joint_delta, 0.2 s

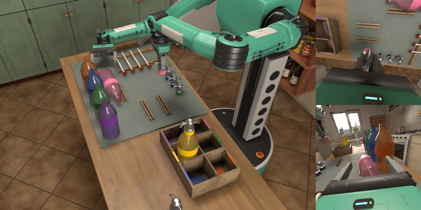R joints 37 33 -23 59 -51 74 -92, 724 -274 115, 28 96 0, 96 -28 1, 104. L joints 104 19 -101 101 -79 87 72, 533 23 233, -1 10 -100, -13 -99 -9, 27. Torso joints 700. Base. Camera 979 984 1055, -28 -64 -71, -91 42 -2

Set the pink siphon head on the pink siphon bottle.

L500500500500500500500490 B500500500
